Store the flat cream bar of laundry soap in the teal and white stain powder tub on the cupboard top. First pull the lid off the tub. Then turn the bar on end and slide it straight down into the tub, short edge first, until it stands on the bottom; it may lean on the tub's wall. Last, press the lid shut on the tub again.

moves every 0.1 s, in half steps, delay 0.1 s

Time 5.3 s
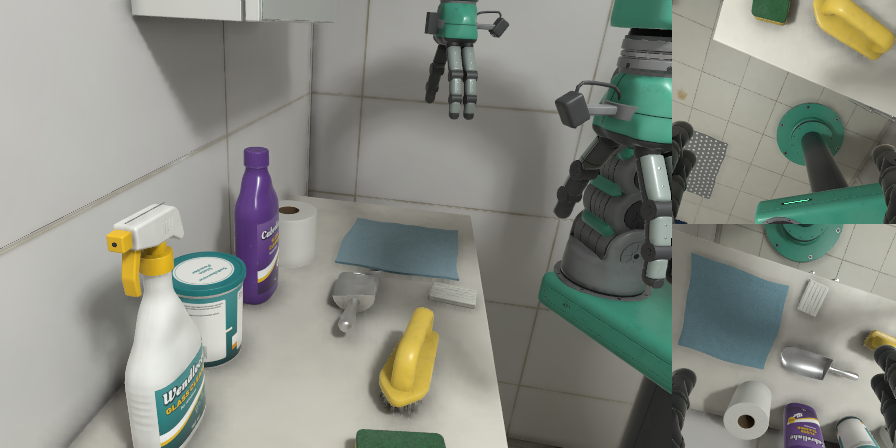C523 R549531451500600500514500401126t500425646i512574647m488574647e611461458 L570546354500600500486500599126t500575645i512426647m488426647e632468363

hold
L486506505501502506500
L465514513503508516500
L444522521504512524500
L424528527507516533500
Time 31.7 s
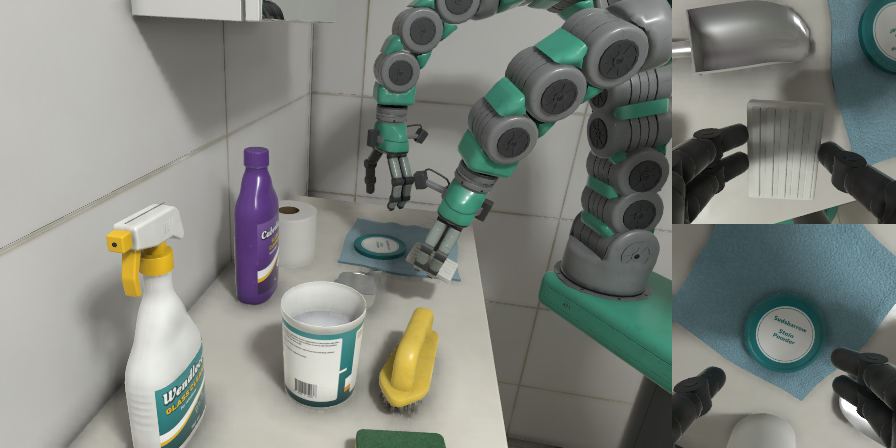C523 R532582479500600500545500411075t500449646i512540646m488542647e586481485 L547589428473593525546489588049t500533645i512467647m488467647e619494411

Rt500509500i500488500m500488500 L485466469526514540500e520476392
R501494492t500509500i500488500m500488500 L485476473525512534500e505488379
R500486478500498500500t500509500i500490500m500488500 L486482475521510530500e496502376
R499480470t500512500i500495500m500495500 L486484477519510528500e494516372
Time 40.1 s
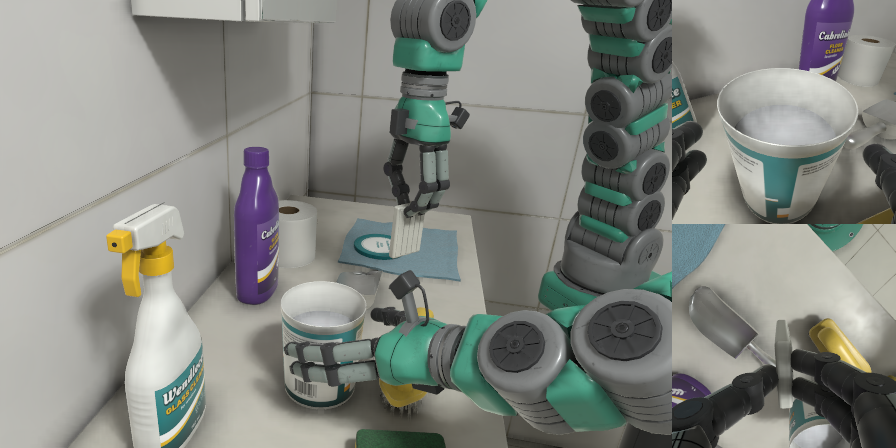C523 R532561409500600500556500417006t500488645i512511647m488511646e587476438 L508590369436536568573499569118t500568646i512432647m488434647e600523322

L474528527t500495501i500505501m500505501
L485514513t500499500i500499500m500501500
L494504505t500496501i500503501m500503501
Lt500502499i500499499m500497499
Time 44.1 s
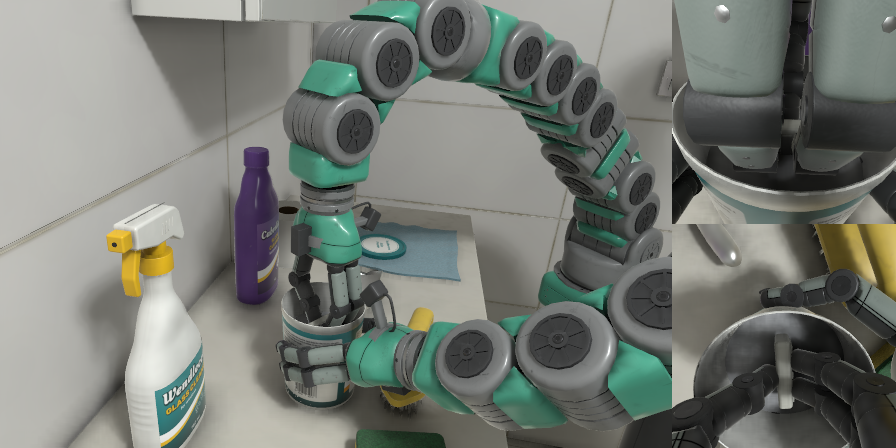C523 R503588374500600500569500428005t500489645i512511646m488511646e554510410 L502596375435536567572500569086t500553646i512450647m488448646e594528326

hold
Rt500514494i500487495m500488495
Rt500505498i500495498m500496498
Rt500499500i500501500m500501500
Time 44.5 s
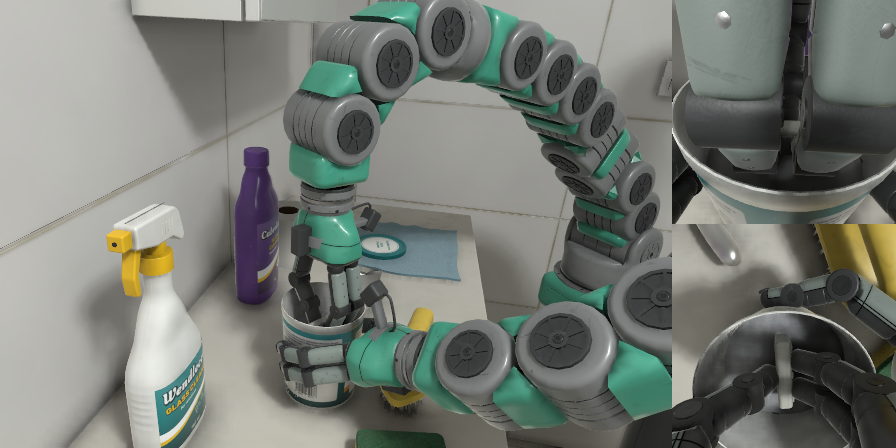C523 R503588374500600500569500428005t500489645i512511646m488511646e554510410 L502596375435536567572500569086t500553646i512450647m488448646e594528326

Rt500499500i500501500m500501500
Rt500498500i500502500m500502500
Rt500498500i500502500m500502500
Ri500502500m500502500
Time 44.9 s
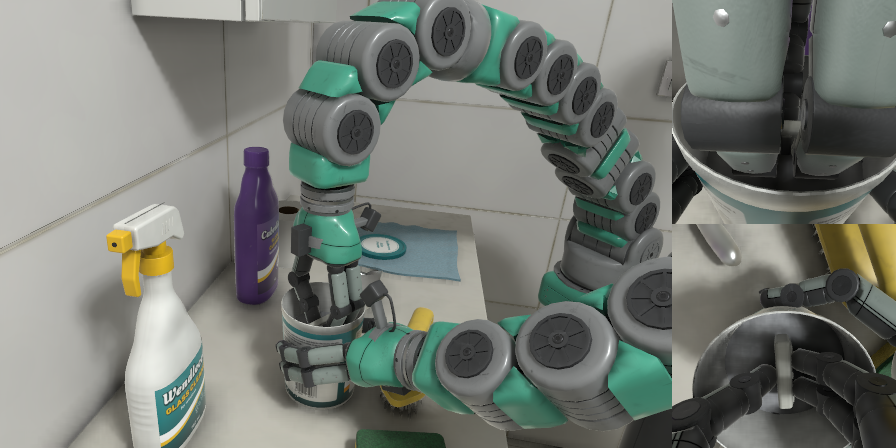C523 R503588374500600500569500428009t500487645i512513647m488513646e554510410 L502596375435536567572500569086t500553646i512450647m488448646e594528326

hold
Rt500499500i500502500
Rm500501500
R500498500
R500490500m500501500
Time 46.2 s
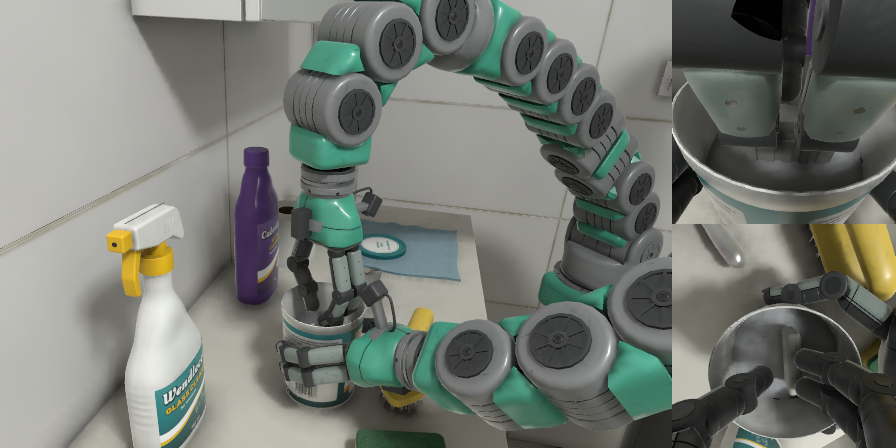C523 R502583374500600500569500428015t500484645i512516647m488516646e554508410 L502596375435536567572500569086t500553646i512450647m488448646e594528326

Rt500505500i500494500m500495500
hold
Rt500505500i500494500m500495500
Rt500505500i500494500m500495500
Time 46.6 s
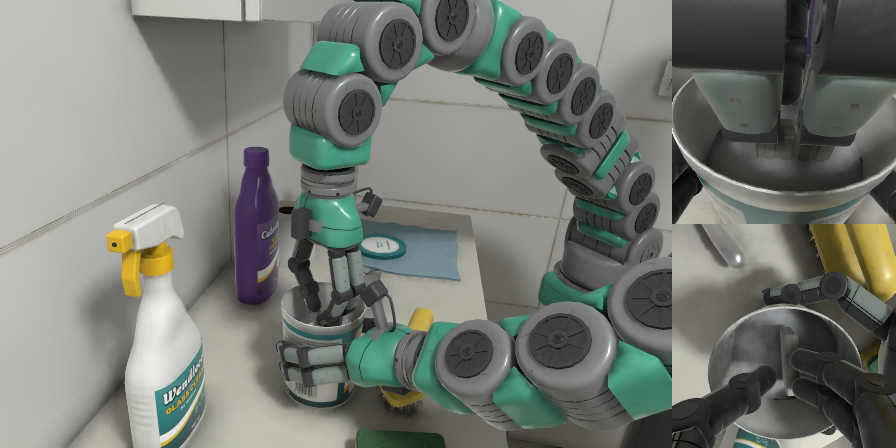C523 R503583374500600500569500428008t500487645i512512647m488512647e554508410 L502596375435536567572500569086t500553646i512450647m488448646e594528326

Ri500494500m500495500
Rt500505500m500495500
Rt500501500i500498499m500499500
Rt500505498i500496498m500497498
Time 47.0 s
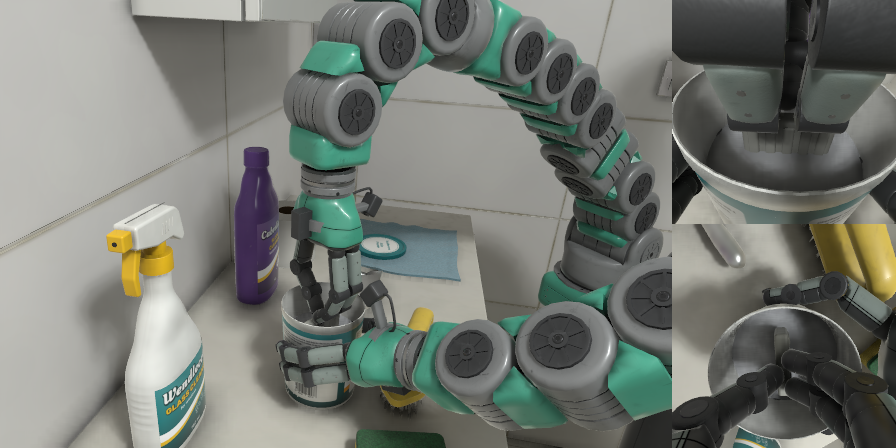C523 R503583374500600500569500428000t500492645i512506647m488507647e554508410 L502596375435536567572500569086t500553646i512450647m488448646e594528326

R500510500t500509496i500492497m500493497
R500520500t500514493i500488495m500489495
R500524500
R500524500
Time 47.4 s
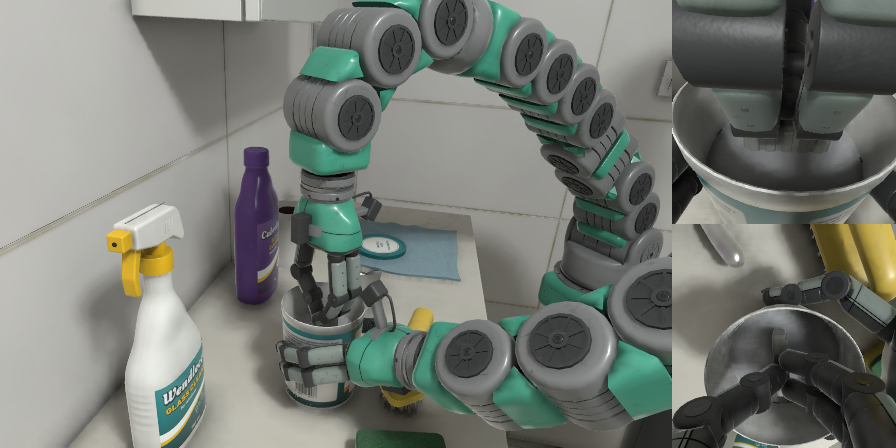C523 R503585374500600500569500428000t500493645i512505647m488505646e554509410 L502596375435536567572500569086t500553646i512450647m488448646e594528326

R500524500
R500522500
R498516500
hold
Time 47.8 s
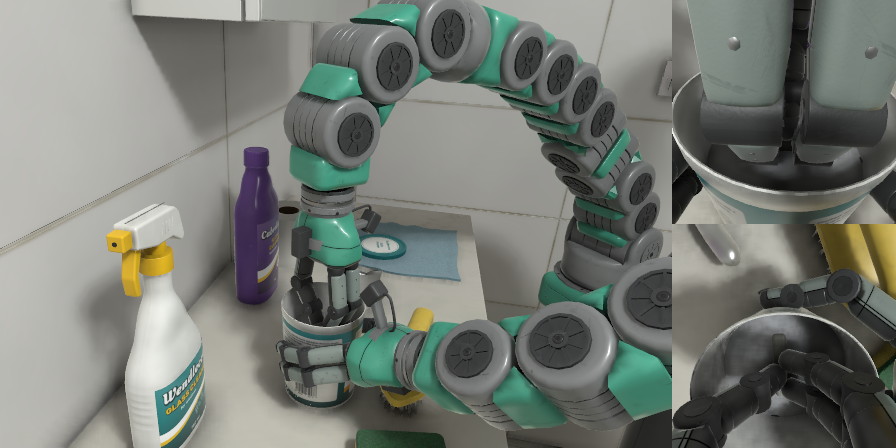C523 R503589374500600500569500428000t500493645i512505647m488505646e554510410 L502596375435536567572500569086t500553646i512450647m488448646e594528326

R500512500
hold
hold
R500508500t500511495i500492496m500493497
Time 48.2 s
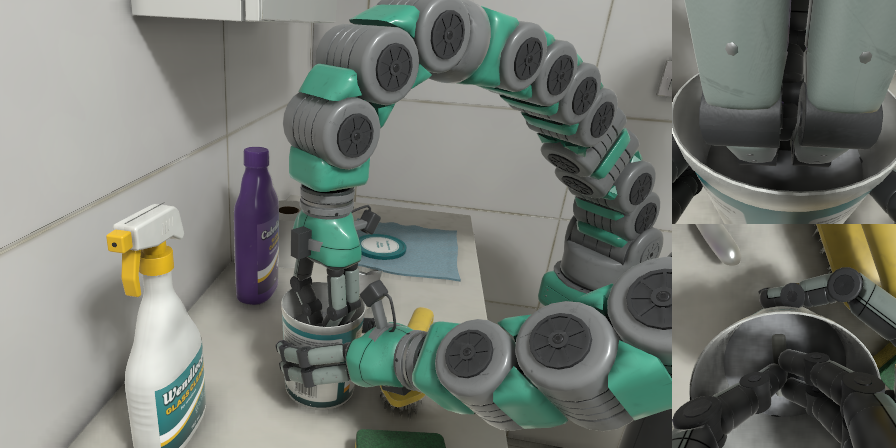C523 R503589374500600500569500428000t500493645i512504647m488505646e554510410 L502596375435536567572500569086t500553646i512450647m488448646e594528326

R500502500t500487504i500515504m500516505
R500498500t500461506i500541506m500544505
R500494500t500440502i500560501m500553503
R500492500t500441496i500549498m500545499
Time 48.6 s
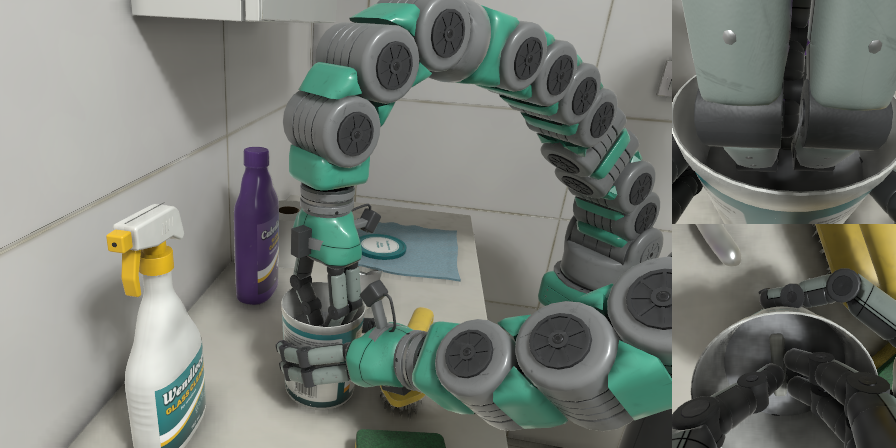C523 R503588374500600500569500428014t500485648i512516650m488517650e554510410 L502596375435536567572500569086t500553646i512450647m488448646e594528326

R500490498t500443491i500544494m500547495
R500478496t500438486i500549491m500552492
R500464498498500500500t500434482i500555488m500557488
R500448500496500504500i500560484m500561484 L500500502
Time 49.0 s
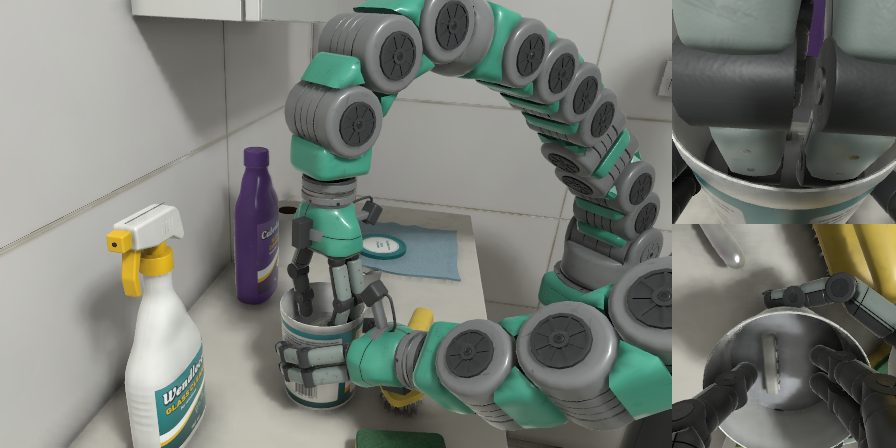C523 R503586375500600501569501428039t500471651i512528653m488527652e554508410 L502596375435536567572500570088t500553645i512449647m488448646e594528326

R501442508499500506500t500441481i500560481m500562480
R507446531499500508500t500444482i500562475m500564473
R514460559499504506500t500480492i500527488m500531485
R528468582500506502500t500511507i500489506
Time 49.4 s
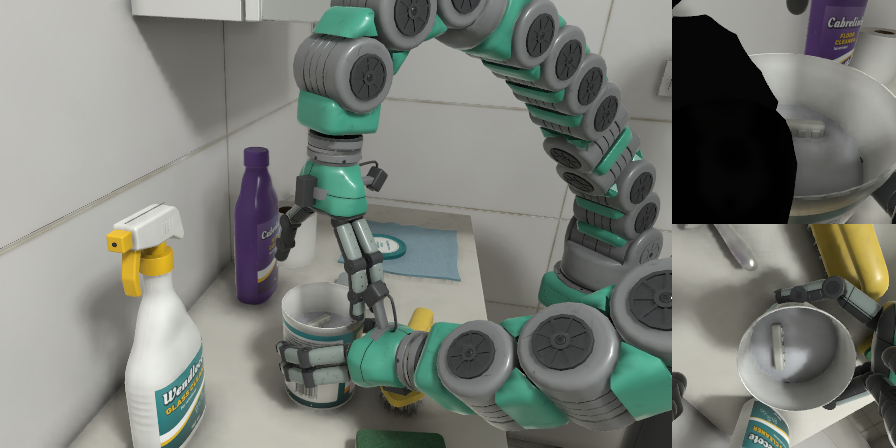C523 R502574378495600499568503427126t500413637i512586639m488576645e558502414 L503596374435536567572500570087t500553645i512449647m488448646e595528325

R529486596502508498500t500518511i500477513m500506496
R530500606502508496500t500516508i500478511m500484509
R528510606502508496500m500477511
R530512606502508498500i500494502m500479510
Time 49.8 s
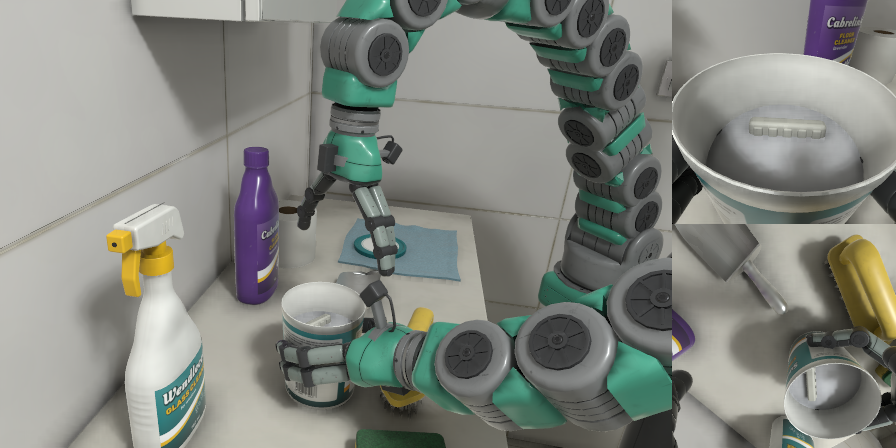C523 R508571396494600499564503423126t500425644i512575645m488591636e567490427 L502596375435536567572500569087t500553645i512450647m488449646e594528326

R530518604502508496500m500487506
R528518604502510496500t500501500
R528520604502510496500
R528518604500508498500
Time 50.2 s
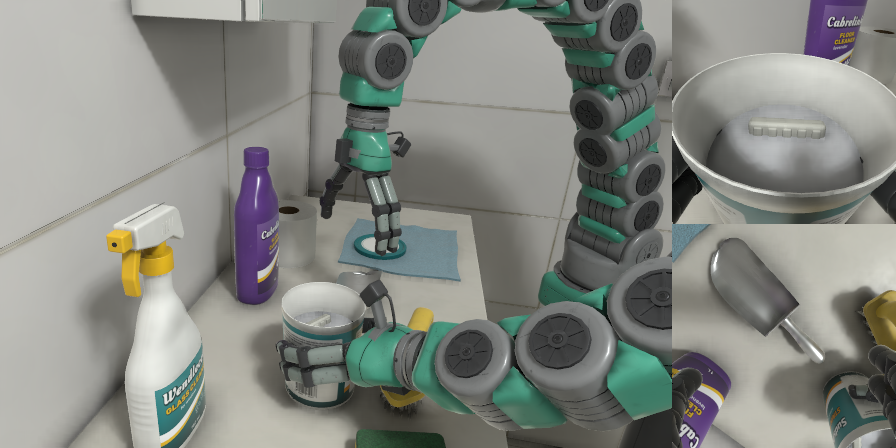C523 R514574418496600500559502420123t500430646i512569647m488570646e573484442 L502596375436536567572500569086t500553645i512450647m488449646e594528326

R530518604500508498500
R530520602502510496500
R530518602502510496500
R528520604502508496500e520496562
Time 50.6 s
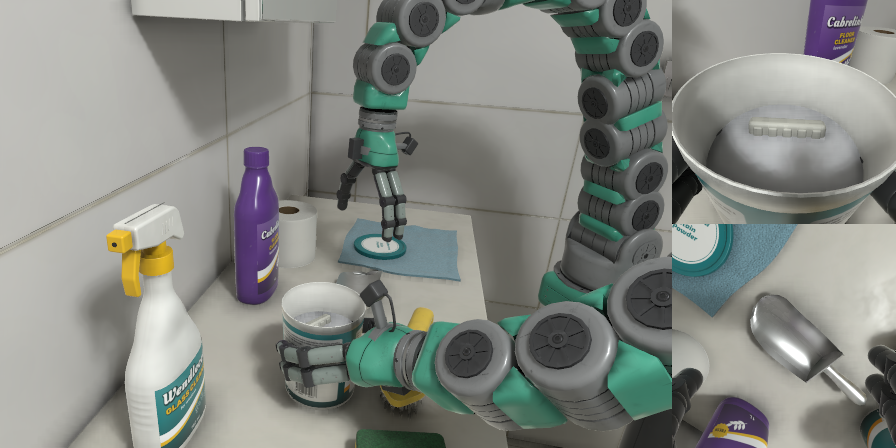C523 R520578440497600499554501416122t500430645i512569647m488569647e578482457 L502596375435536567572500569086t500553645i512450647m488449646e594528326

R528520604502508498500
R527522600502508498500
R525522592502508498500
R524532580502506498500
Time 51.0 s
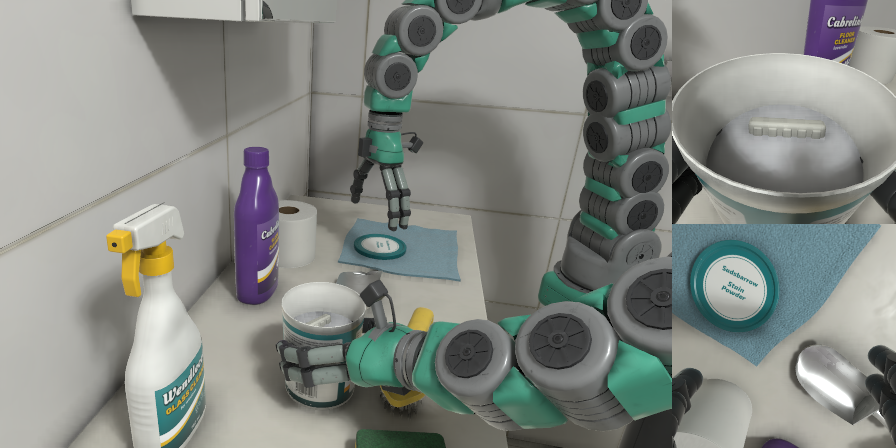C523 R526583461498600500549500413122t500430645i512569647m488569647e582481471 L502596375435536567572500569086t500553645i512450647m488449646e594528326

R520542566502506498500
R513544549
R509544535
R508540523
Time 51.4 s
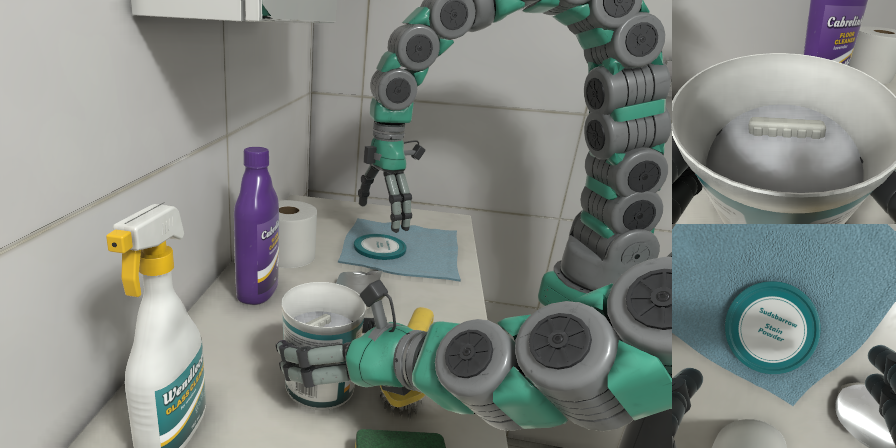C523 R530591476499600500545500411122t500430645i512569647m488569647e582484481 L502596375435536567572500569086t500553645i512450647m488449646e594528326

R505534516
R501518508
hold
hold
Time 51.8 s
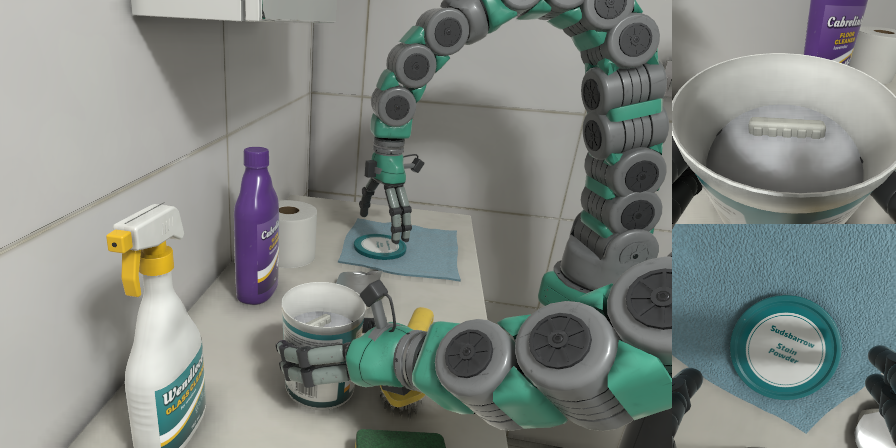C523 R532598479500600500546500411122t500430645i512569647m488569647e580487483 L502596375435536567572500569086t500553645i512450647m488449646e594528326

hold
hold
R500522498t500501500i500499500
R502540498t500505501i500496501m500497501
R502546498t500501500i500498500m500498500
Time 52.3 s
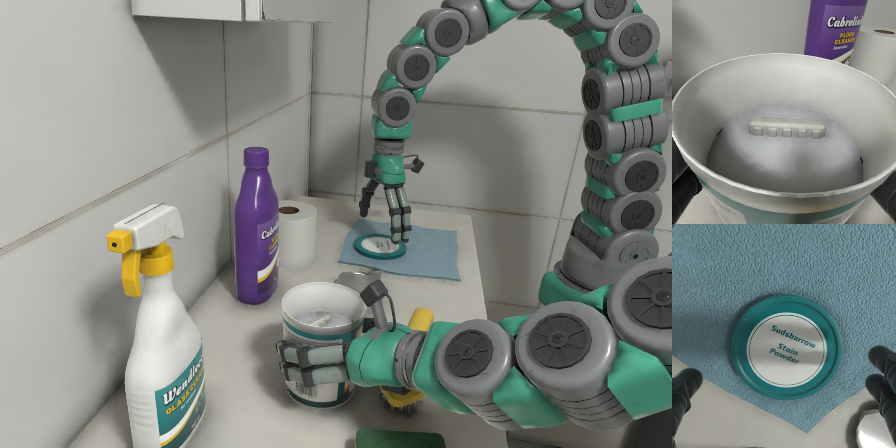C523 R531599479500600500545501411122t500430645i512569647m488569647e580488483 L502596375435536567572500569086t500553645i512450647m488449646e594528326

R502536498t500503501i500497501m500497501
R502526500t500508502i500494502m500494502
R502516500t500500501i500499500m500501500
R500512500t500503500i500497500m500498500
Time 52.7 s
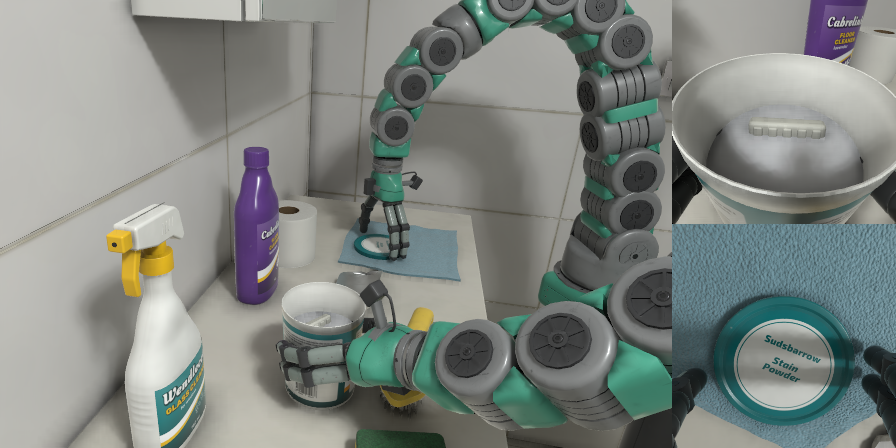C523 R532607479500600500545501411114t500435646i512565648m488566648e576492483 L502596375435536567572500569086t500553645i512450647m488449646e594528326

R500512500t500495498i500503498m500503498
R500510502i500503499
R500510500t500496499
R500508500500500500500t500497500i500503500
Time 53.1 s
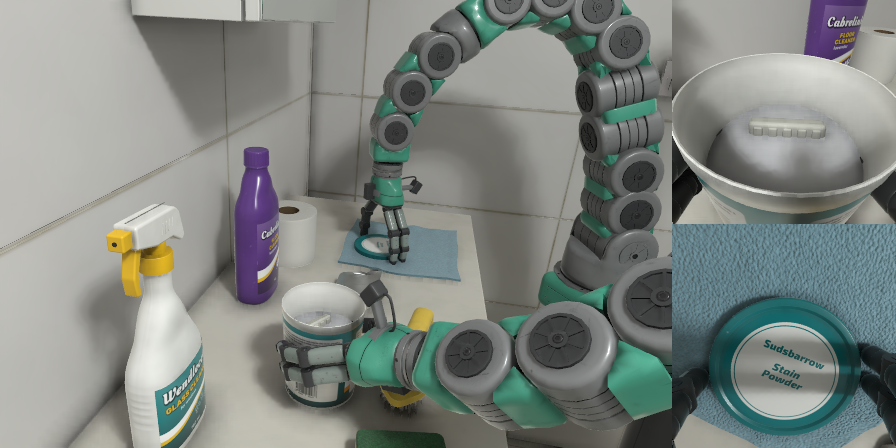C523 R532609479500600500545500411115t500434646i512565647m488566647e576493483 L502596375435536567572500569086t500553645i512450647m488449646e594528326

Rt500498500
hold
Rt500499499
Rt500502500i500498500m500497500
Rt500505500i500495500m500494500
hold
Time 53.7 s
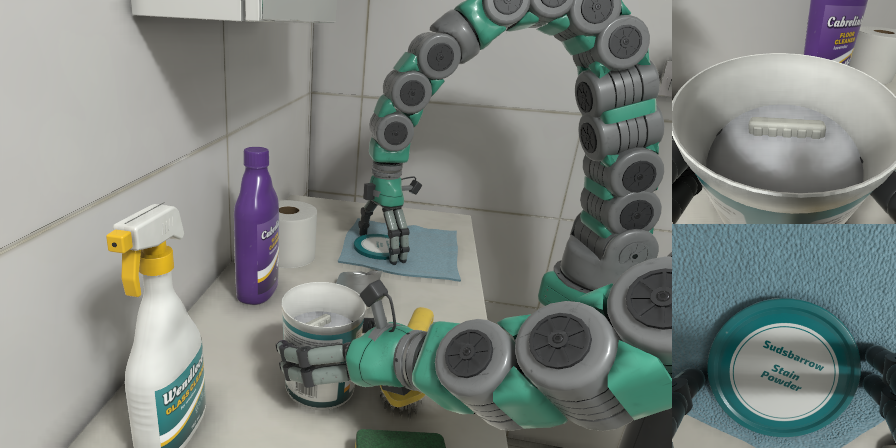C523 R532609479500600500545500411118t500432645i512567646m488567646e575493484 L502596375435536567572500569086t500553645i512450647m488449646e594528326

Rt500505500i500494500m500493500
Ri500494501m500494501
Rt500504501i500493501
hold
Rt500504501
hold
Rt500504500
Rt500508502i500492502m500492502
Rt500517502i500485502m500484502
Rt500523502i500480502m500480502
Rt500521502i500482502
Rt500519501i500483501m500483501
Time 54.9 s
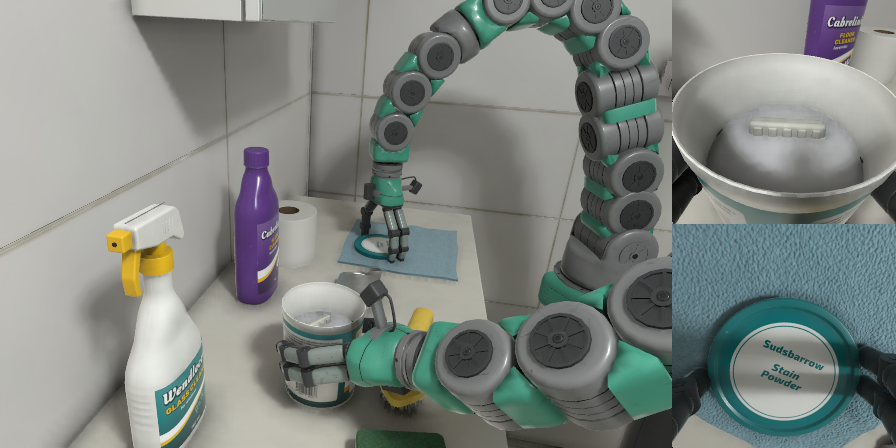C523 R532609479500600500545500411104t500439646i512560646m488559646e575493484 L502596375435536567572500569086t500553645i512450647m488449646e594528326

Rt500517501i500485501m500485501
Rt500516501i500486501m500486501
Rt500513501i500488501m500488501
R500498500t500511501i500489501m500489501
R500486500t500509501i500491501m500491501
R498466496t500508501i500492501m500492501
R497444490t500507501i500493501m500493501
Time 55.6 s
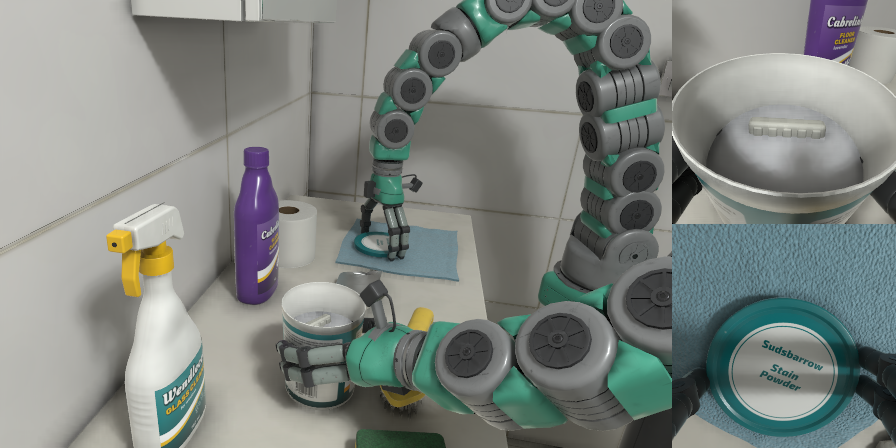C523 R532607479500600500545500411104t500438645i512559646m488559646e576493484 L502596375435536567572500569086t500553645i512450647m488449646e594528326

R494426478500502500500t500506501i500494501m500494501e526462479
R491414469i500495501e527458471
R485416449500508500500t500505501m500495501e518462458
R477428430500514500500e507472445
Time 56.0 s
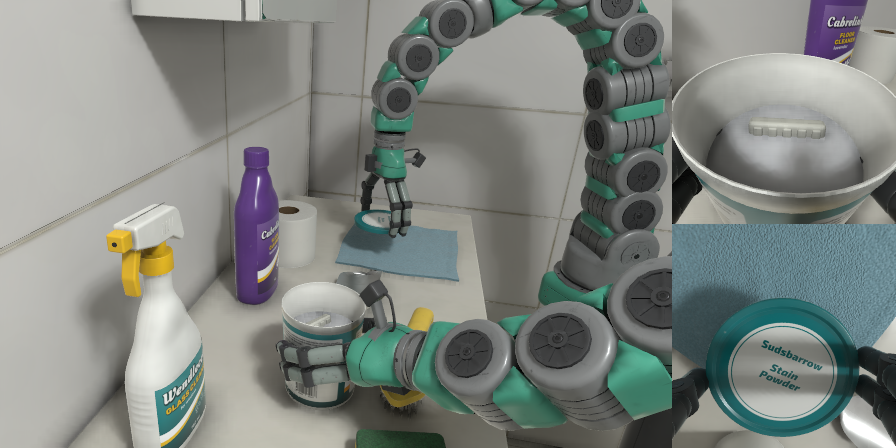C523 R530591474499600500544501410105t500437645i512559646m488559646e582485480 L502596375435536567572500569086t500553645i512450647m488449646e594528326

R476450412498520500500e493484430
R471466400498524502500t500506501e485494423
R470478394498526500500
R468480395498526502500
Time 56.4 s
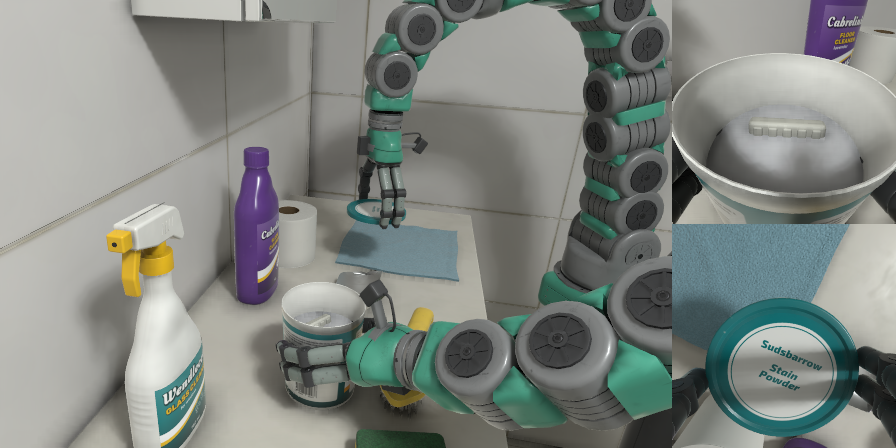C523 R525581455499600500530500405105t500437645i512559646m488559646e582481467 L502596375435536567572500569086t500553645i512450647m488449646e594528326

R468480395498526502500t500507502m500494501
R472482394498526502500i500494501
R470482396498526502500
R470480396498526502500t500508501
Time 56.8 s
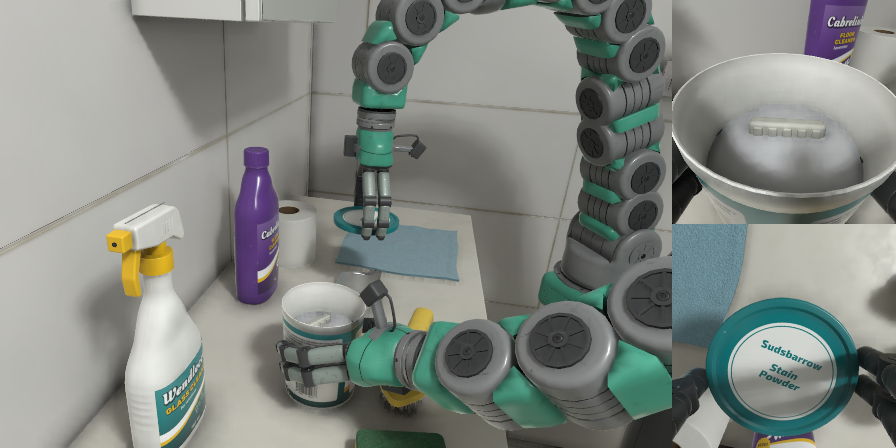C523 R519577436498600500514500401105t500437645i512559646m488559646e577482450 L502596375435536567572500569086t500553645i512450647m488449646e594528326

R470480396496526502500t500509501i500494501m500493501
R472482396496526504500i500493501
R470480396498526504500
R470482396498526502500
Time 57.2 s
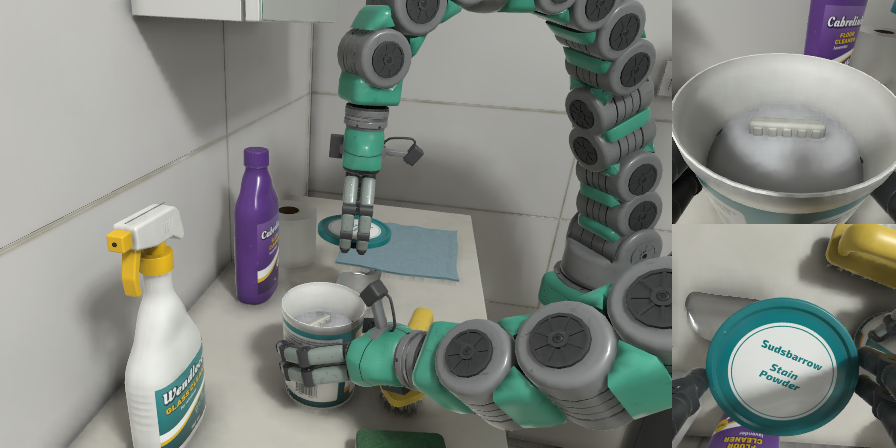C523 R513572412496600500492500400105t500437645i512559646m488559647e573486436 L502596375435536567572500569086t500553645i512450647m488449646e594528326

R468490397496526502500
R470494398496526502500
R471502404496526502500
R474506414496524502500t500508501i500494501m500494501
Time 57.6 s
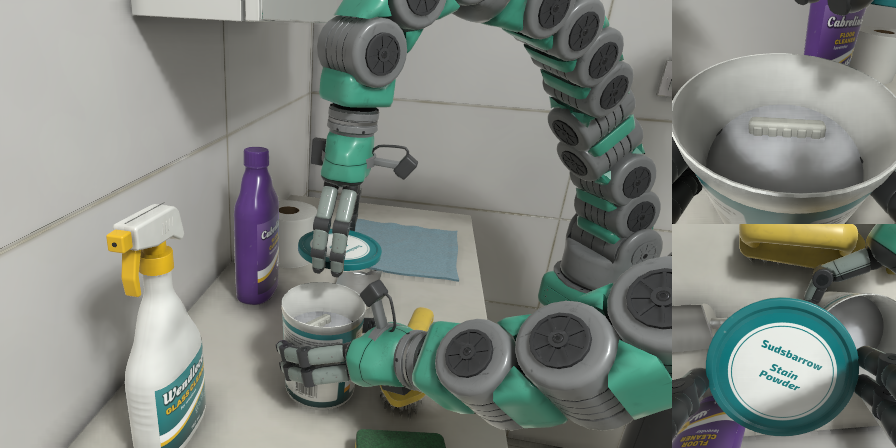C523 R507570390495600500474499403105t500437645i512559646m488559647e565493423 L502596375435536567572500569086t500553645i512450647m488449646e594528326

R477514430496518500500
R483520445498514496500
R489524465499510494500
R494528480501504492500
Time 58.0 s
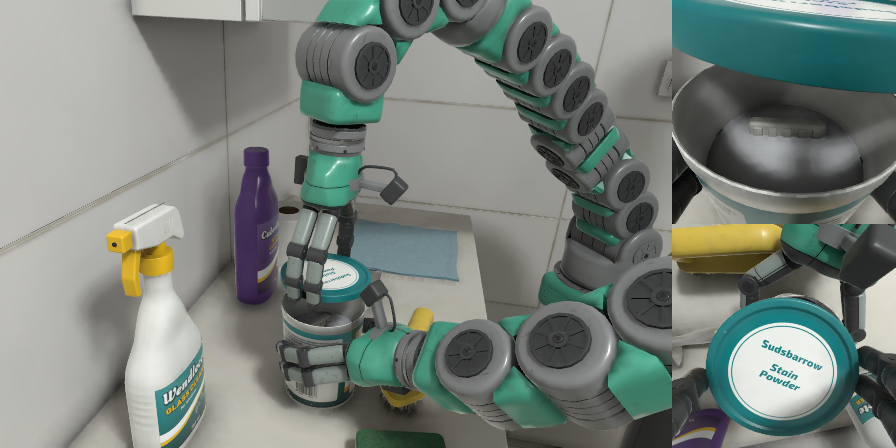C523 R503572377496600500463498407105t500437645i512559646m488559647e556504414 L502596375435536567572500569086t500553645i512450647m488449646e594528326

R497518494
R500510500
hold
hold
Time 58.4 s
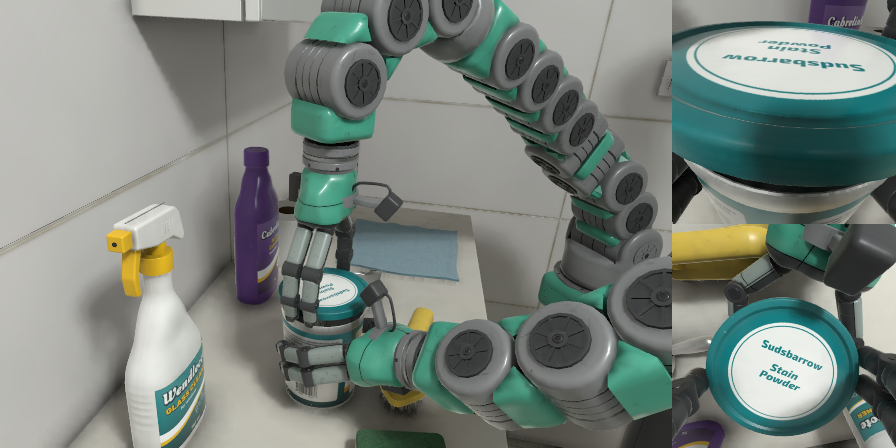C523 R503576374500600500461500408105t500437645i512559646m488559647e552509412 L502596375435536567572500569086t500553645i512450647m488449646e594528326

hold
hold
hold
hold
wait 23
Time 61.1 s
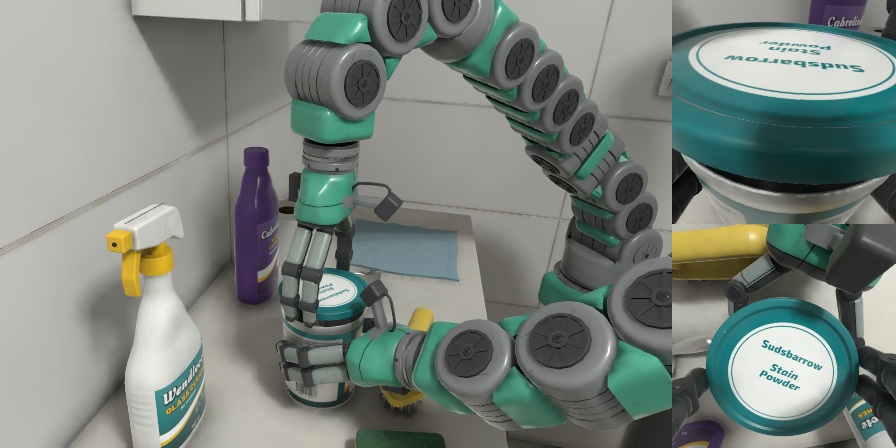C523 R503576374500600500461500408105t500437645i512559646m488559647e552509412 L502596375435536567572500569086t500553645i512450647m488449646e594528326

hold
hold
hold
hold
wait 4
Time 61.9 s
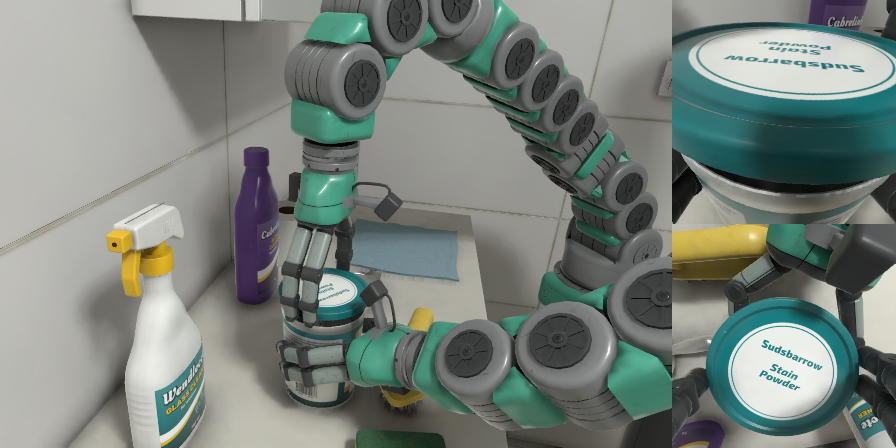C523 R503576374500600500461500408105t500437645i512559646m488559647e552509412 L502596375435536567572500569086t500553645i512450647m488449646e594528326

hold
hold
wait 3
R498504500
R498510500
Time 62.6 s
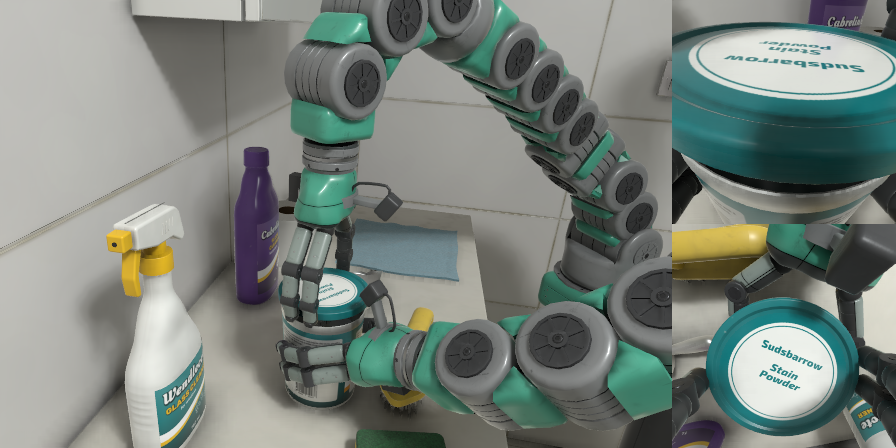C523 R503576374500600500461500408105t500437645i512559646m488559647e552509412 L502596375435536567572500569086t500553645i512450647m488449646e594528326

R498512500
R500510500
R500510500
R500512500
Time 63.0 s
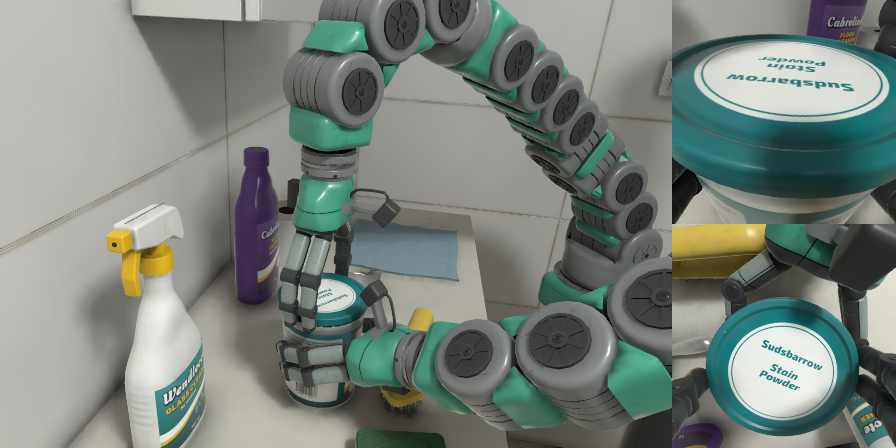C523 R502578374500600500461500408105t500437645i512559646m488559647e552509412 L502596375435536567572500569086t500553645i512450647m488449646e594528326

R500512500
R500512500
R500508500
hold
